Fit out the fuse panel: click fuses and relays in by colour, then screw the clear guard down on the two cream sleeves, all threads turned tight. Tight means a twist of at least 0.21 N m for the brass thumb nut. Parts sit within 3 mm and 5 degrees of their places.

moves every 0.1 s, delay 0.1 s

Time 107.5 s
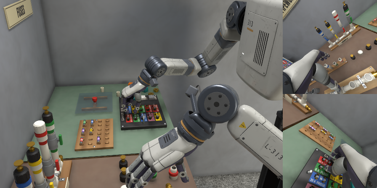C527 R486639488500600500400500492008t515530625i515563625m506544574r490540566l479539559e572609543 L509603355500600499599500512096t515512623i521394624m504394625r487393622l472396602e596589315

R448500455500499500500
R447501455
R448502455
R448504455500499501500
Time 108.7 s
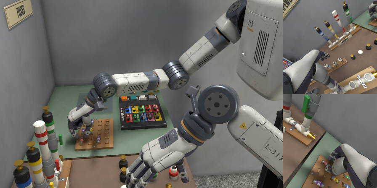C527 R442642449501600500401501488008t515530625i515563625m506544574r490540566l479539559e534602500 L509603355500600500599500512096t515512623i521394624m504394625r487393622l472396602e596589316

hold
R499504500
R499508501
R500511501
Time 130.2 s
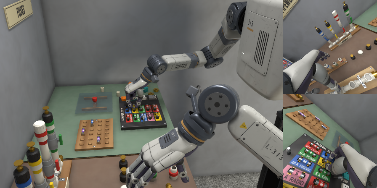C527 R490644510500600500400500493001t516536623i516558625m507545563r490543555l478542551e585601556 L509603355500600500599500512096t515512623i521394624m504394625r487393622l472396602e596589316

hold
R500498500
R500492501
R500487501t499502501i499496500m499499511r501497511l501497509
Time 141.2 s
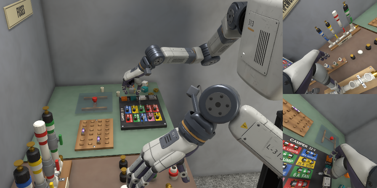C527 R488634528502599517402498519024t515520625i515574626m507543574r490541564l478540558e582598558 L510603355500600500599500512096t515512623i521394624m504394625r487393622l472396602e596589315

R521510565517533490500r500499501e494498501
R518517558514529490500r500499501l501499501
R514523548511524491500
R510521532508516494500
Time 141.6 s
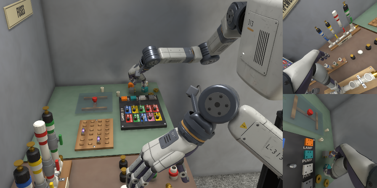C527 R496636553523592532418500557025t515519625i515574626m507544574r490540566l478540559e581597559 L509603355500600500599500512096t515512623i521394624m504394625r487393622l472396602e596589315

R505513516
R502504505502502499500
hold
hold
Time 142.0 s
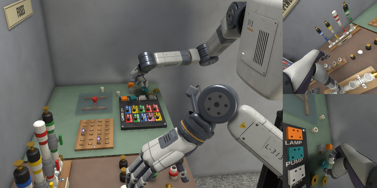C527 R499641561532588535427500568025t515519625i515574626m507544574r490540566l479539560e580598558 L509603355500600500599500512096t515512623i521394624m504394625r487393622l472396602e596589316

R500504501500501500500
R501508502
R503512504499501500500
R505514505
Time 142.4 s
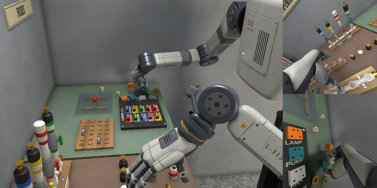C527 R499643561533588534428500569025t515519625i515574626m507544574r490540566l479539560e580599557 L509603355500600500599500512096t515512623i521394624m504394625r487393622l472396602e596589316

R505513505
R504512504
R502508503
R502505502t500506500i500494500
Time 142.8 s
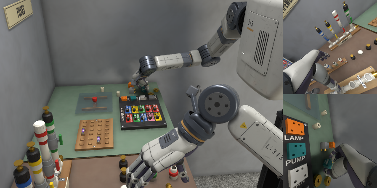C527 R501647563533588533428500569025t515519625i515574626m507544574r490540566l479539560e582599557 L509603355500600500599500512096t515512623i521394624m504394625r487393622l472396602e596589316

hold
Ri500494500
Rt500505500i500494500
Rt500505500i500494500
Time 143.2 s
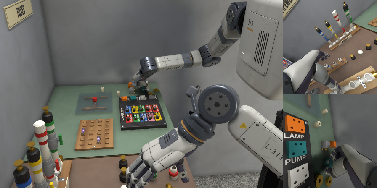C527 R502649564533588533428500569017t515525625i515569626m507544574r490540566l479539560e583599557 L509603355500600500599500512096t515512623i521394624m504394625r487393622l472396602e596589316

Rt500505500i500494500
Rt501503499i501496499m499500499
Rt501504498i501495498m500500497r500500498l500500498
R500500500r500500497
R500496500t500505499m500500497l500500497
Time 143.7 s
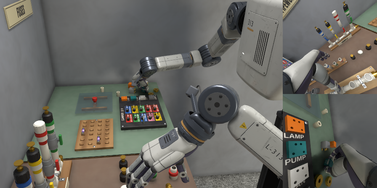C527 R502649564533588534428500569014t515526625i515566626m506544573r490540566l479539559e583599557 L509603355500600500599500512096t515512623i521394624m504394625r487393622l472396602e596589316

R500489500m500500497r500500497
R500474500
R499461498500499500500m500500498r500501498l500501499
R493451488498493502500e494485513
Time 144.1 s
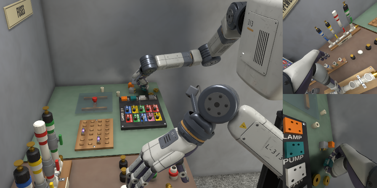C527 R502645564533588534428500569014t515526624i515566625m507544570r490540562l479539556e582598558 L509603355500600500599500512096t515512623i521394624m504394625r487393622l472396602e596589316

R486453474496484504500e493485512
R477467459492474505500
R471485447489467506500
R467497441487462505500
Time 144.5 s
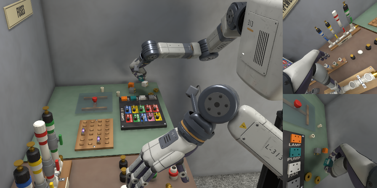C527 R497628555523591534417500555013t515526624i515566625m507544569r491541561l479540556e580593562 L509603355500600500599500512096t515512623i521394624m504394625r487393622l472396602e596589316

R466502440487461505500
R467509444487463503500
R470520450487468502500
R479534466491478501500
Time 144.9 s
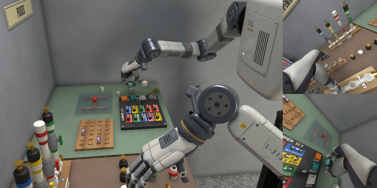C527 R484628533503597525400501509013t515526624i515566625m507544569r491541561l479540556e577594561 L509603355500600500599500512096t515512623i521394624m504394625r487393622l472396602e596589316

R490542484495489500500
R498534497
R500518502
R499504505
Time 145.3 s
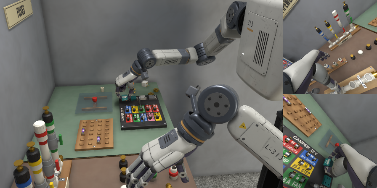C527 R478641524499598518401501489013t515526624i515566625m507544569r491541561l479540556e576598557 L509603355500600500599500512096t515512623i521394624m504394625r487393622l472396602e596589315

R499500507500500501500
R499496509501500501500
R500494508503500501500
R500493509505500500500
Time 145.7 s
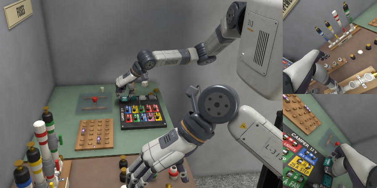C527 R478641526498598518401500489013t515526624i515566625m507544569r491541561l479540556e577597558 L509603355500600500599500512096t515512623i521394624m504394625r487393622l472396602e596589315

R499495509506500500500
R499496509506500500500
R499498507505500501500
hold
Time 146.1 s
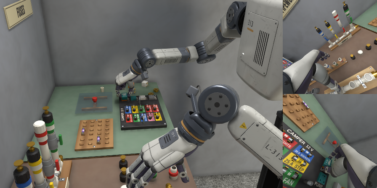C527 R478639530498597524401500489013t515526624i515566625m507544569r491541561l479540556e576596559 L509603355500600500599500512096t515512623i521394624m504394625r487393622l472396602e596589315

R500499502502500500500
R500496500
R500492500500498500500
R502490501497491500500
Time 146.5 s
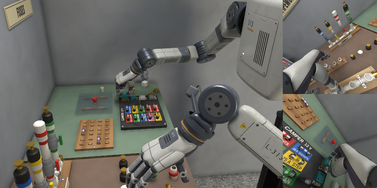C527 R478639531497596528401500489013t515526624i515566625m507544569r491541561l479540556e576595560 L509603355500600500599500512096t515512623i521394624m504394625r487393622l472396602e596589315

R505491503495481499500
R508493505493471497500
R509495506491465496500
R510496506491463495500
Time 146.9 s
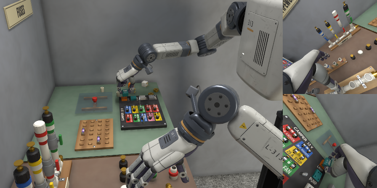C527 R479635531494597522405501468013t515526624i515566625m507544569r491541561l479540556e578587567 L509603355500600500599500512096t515512623i521394624m504394625r487393622l472396602e596589315

R509497507491462495500
R508498506492463494500
R507499506492462493500
R507500505493462491500
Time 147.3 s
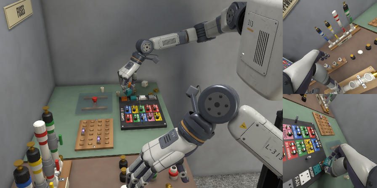C527 R483634533493599508431501428013t515526624i515566625m507544569r491541561l479540556e577574573 L509603355500600500599500512096t515512623i521394624m504394625r487393622l472396602e596589315

R507501504494461491500
R507503503496461490500
R507505503497462490500
R506506502499467491500
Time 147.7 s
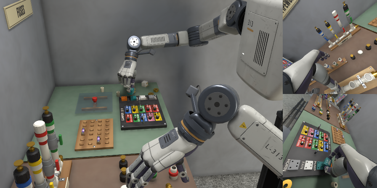C527 R486635535503600499475500403013t515526624i515566625m507544569r491541561l479540556e567579568 L509603355500600500599500512096t515512623i521394624m504394625r487393622l472396602e596589316

R505507502500474493500
R503505501501484496500
hold
hold
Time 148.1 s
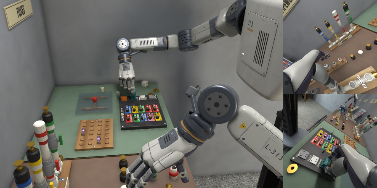C527 R488637536512599501510500400013t515526624i515566625m507544569r491541561l479540556e555582561 L509603355500600500599500512096t515512623i521394624m504394625r487393622l472396602e596589315

R501500500500500499500
R500500500
hold
hold
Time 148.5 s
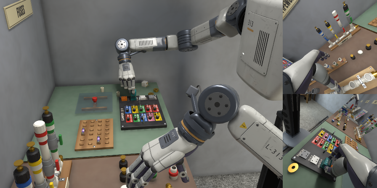C527 R488637536513599501511500401013t515526624i515566625m507544569r491541561l479540556e555582561 L509603355500600500599500512096t515512623i521394624m504394625r487393622l472396602e596589316

R499501500501500498500t501509498i501492498l500500499
R499502501501501496500t502515496i502487496m500500498r499501498
R498503500t501518495i502484495m500500497l500501498
R500505500i502484495r500500497l501501498
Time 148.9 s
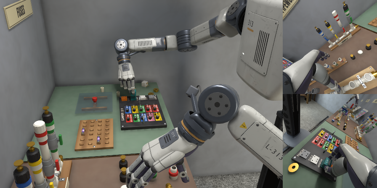C527 R488638536516599502511500401012t515527624i515565625m507544568r490541561l478540555e553582560 L509603355500600500599500512096t515512623i521394624m504394625r487393622l472396602e596589315

R501505500m500500497r500501497l501501498
R503504501t502517495l500501498
R501502499m500501498
R499502498
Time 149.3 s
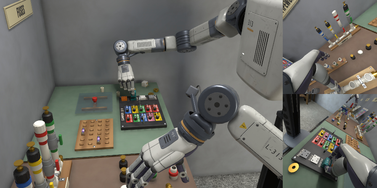C527 R488639536517599502510500401012t515528624i515565625m507544565r490542557l479541552e553583559 L509603355500600500599500512096t515512623i521394624m504394625r487393622l472396602e596589315

R497502499
R497502501
R499502502
R500502503
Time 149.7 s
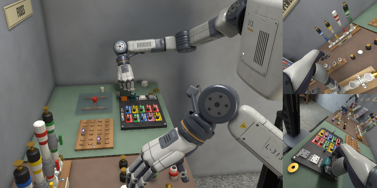C527 R487639536517599502510500401012t515528624i515565625m507545564r490542557l478542552e552583559 L509603355500600500599500512096t515512623i521394624m504394625r487393622l472396602e596589316

R501503502m500500499r500501499l500500499
R501504500
R501505500
R500505500
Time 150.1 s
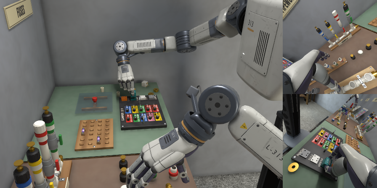C527 R488639536517599502510500401012t515528624i515565625m507545563r490543556l478542551e553583559 L509603355500600500599500512096t515512623i521394624m504394625r487393622l472396602e596589315

hold
hold
R500509500t503527490i505473490m500500501r500500501l501500501
R500512500t505540481i508461480
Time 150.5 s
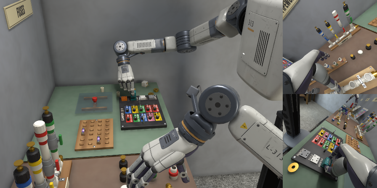C527 R488640536517599502510500401012t515528624i515565625m507545563r490543556l478542551e553583558 L510603355500600500599500512096t515512623i521394624m504394625r487393622l472396602e596589316

R500515500t504541480i506460479
R501516501i504460478r500500499
R501517501t504540480m500500499l500500499
R500515500
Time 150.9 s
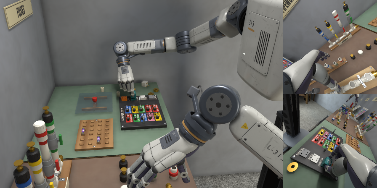C527 R488641536516599502510500401011t515529624i516565625m507545564r490543557l478542552e552583558 L510603354500600500599500512096t515512623i521394624m504394625r487393622l472396602e596589316

hold
R500513500
R500506500
R500500500
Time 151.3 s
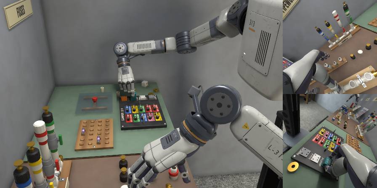C527 R488642536516599502510500401011t515529624i515565625m507545563r490543556l478542551e552584558 L510603354500600500599500512096t515512623i521394624m504394625r487393622l472396602e596589316

R499499500
hold
hold
hold
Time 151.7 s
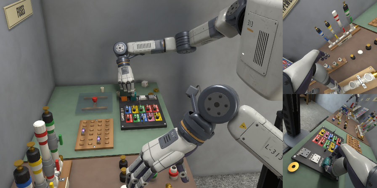C527 R488641536517598502511500401011t515529624i515565625m507545563r490543556l478542551e553583558 L509603355500600500599500512096t515512623i521394624m504394625r487393622l472396602e596589315

hold
Rt503522492i504478492
Rt499500500i500499500
Rt500498500i500502500
R500500500t499496500i499504500
Rt500491500i500508500m500499503r500499502l500499501
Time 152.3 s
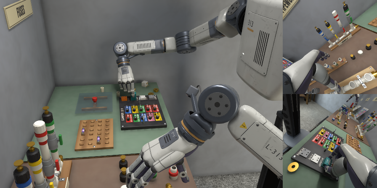C527 R488641536517599502510500401014t515527624i515567625m507545563r490543556l478542551e552583558 L509603355500600500599500512096t515512623i521394624m504394625r487393622l472396602e596589315

Rt500491500i500509500m500499507r500497503l501497503
Rt500495500i500504500m500499508r500498506l500499504
Rt500499500m500499507r500499504l500499503
R500494500t500501500m499500505r500500503l500500506
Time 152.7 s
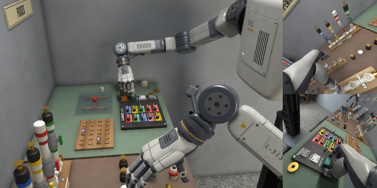C527 R488641536517599502510500401026t515518624i515575625m507544569r490540559l478540553e553583558 L509603355500600500599500512096t515512623i521394624m504394625r487393622l472396602e596589315

R500484500r500500502
R500472502500503501500t500504500i500498500r500500504
R500463507500508502500t501514498i501488498m500500499r500500502l501500500
R500467514500518504500t501507499i501493499m501500500r500500502l501500500
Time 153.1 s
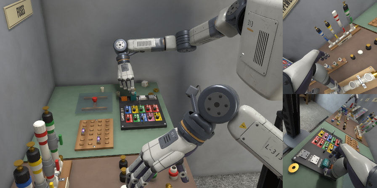C527 R488636536517599502509500400024t515520624i515574625m506543573r490540563l478539559e553582560 L509603355500600500599500512096t515512623i521394624m504394625r487393622l472396602e596589315

R500480523500529506500t502516496i502483496m500500498r500500499l501500498
R499494528501537508500t499492501i499507501m500500502r500500502l500500501
R499499531502540509500t499491502e548475528
R499500531504540509500e546468526
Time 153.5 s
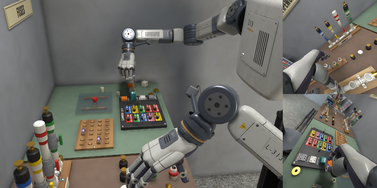C527 R487627543510600498477501403005t516533622i517561623m506543572r490540564l479539558e565576569 L509603355500600500599500512096t515512623i521394624m504394625r487393622l472396602e596589315

R499499530505540508500e540457524
R498500526505537507500e528450520
R498500521504530505500e514450514
R498501517504524504500e506460508
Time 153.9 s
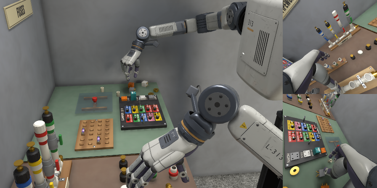C527 R486627555499600502431501427022t515521624i515573625m506543575r490540566l479539560e580561578 L509603355500600500599500512096t515512623i521394624m504394625r487393622l472396602e596589316

R498501515504522503500e507478504
R498501518506526503500e510495502
R499501522507531503500e512505501
R498501526508536503500e511509500
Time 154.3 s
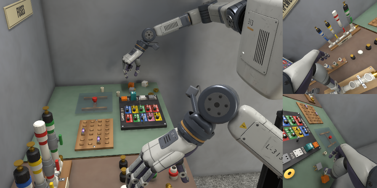C527 R485627561496600508412501453022t515521624i515573625m506543575r490540566l479539560e583551580 L509603355500600500599500512096t515512623i521394624m504394625r487393622l472396602e597589316

R497501528509539502500e502509499
R495504526508536502500e491501499
R496509522507530501500e490507498
R498515519506525500500e493528494
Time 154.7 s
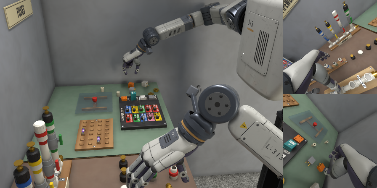C527 R484627571500598519400501498022t515521624i515573625m506543575r490540566l479539560e585553580 L509603355500600500599500512096t515512623i521394624m504394625r487393622l472396602e596589316

R498520514505520500500
R499530508503513500500
R499534503
R500524500
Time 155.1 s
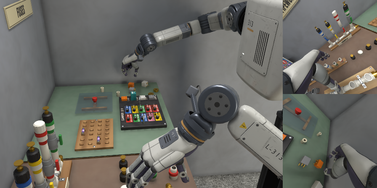C527 R483635577506597525403499525022t515521624i515573625m506543575r490540566l479539560e583566577 L509603355500600500599500512096t515512623i521394624m504394625r487393622l472396602e596589316

hold
hold
hold
R500500500
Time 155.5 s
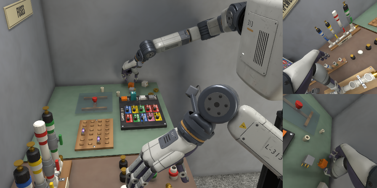C527 R483641577506597525403499526022t515521624i515573625m506543575r490540566l479539560e583571575 L509603355500600500599500512096t515512623i521394624m504394625r487393622l472396602e596589316

hold
R500501501500501499500
R500505502500503499500
R501509503500504499500
R502514504
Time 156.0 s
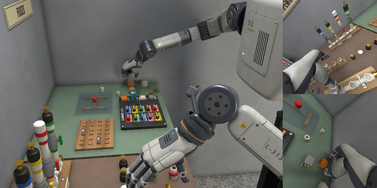C527 R483641578507597525404500527022t515521624i515573625m506543575r490540566l479539560e582572575 L509603355500600500599500512096t515512623i521394624m504394625r487393622l472396602e596589316

R502515504
R501514503
R501511503
R500507502
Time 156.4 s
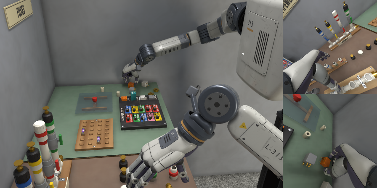C527 R484647579508597525404501529022t515521624i515573625m506543575r490540566l479539560e582576574 L509603355500600500599500512096t515512623i521394624m504394625r487393622l472396602e596589316

R501505501t500506500i500496500
hold
Rt500506500
Rt500505500i500497500
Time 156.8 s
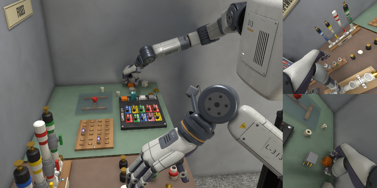C527 R484649579508597525404500529017t515525624i515571625m506543575r490540566l479539560e582577573 L509603355500600500599500512096t515512623i521394624m504394625r487393622l472396602e596589316

Rt500505500i500497500
Ri500496500
Rt500502499i500498500m500500499r500500499
Rt500503499i500497499m500500497r500500497l500500498
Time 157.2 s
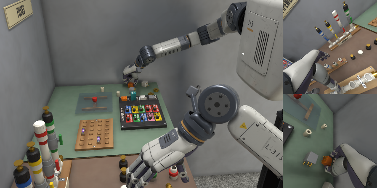C527 R484648579508597525404500529012t515529625i515569625m506543575r490540566l479539560e582577573 L509603355500600500599500512096t515512623i521394624m504394625r487393622l472396602e596589316

R500499500t500505499i500495499
R500495500m500500497r500500497l501500497
R500487499m500500497r500500497
R500476495501498500500t501505499l500501498
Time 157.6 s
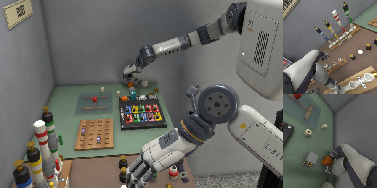C527 R484648579508597525404501529012t515529625i515569625m506543572r490540563l479539558e582576573 L509603355500600500599500512096t515512623i521394624m504394625r487393622l472396602e596589316

R501469486504494499500m500500498r499501498l500501498
R503474467509487498500
R505484448513480497500
R506497437515476498500
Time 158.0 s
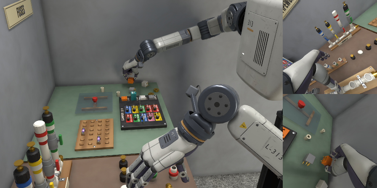C527 R485638574507595530402500522012t515529625i515569625m506543569r490541561l479540555e583570576 L509603355500600500599500512096t515512623i521394624m504394625r487393622l472396602e596589316

R506506440515477499500
R505521457510483499500
R503527474506489500500
R501522489502495500500
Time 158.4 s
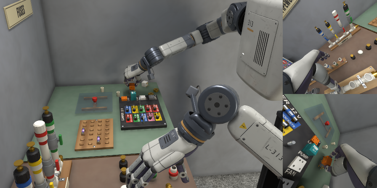C527 R487640553497588548400500494012t515529625i515569625m506543569r490541561l479540555e582576573 L509603355500600500599500512096t515512623i521394624m504394625r487393622l472396602e596589316

R501511494
R500501495
R501497493496500500500t499505499i501495499
R501494494484500498500
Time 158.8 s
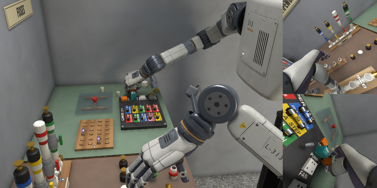C527 R487645550495587550401501489012t515529625i515569625m506543569r490541561l479540555e582581571 L509603355500600500599500512096t515512623i521394624m504394625r487393622l472396602e596589316

R501492497472500497500
R500491499466500496500
R500493498465500497500
R500495498466500497500
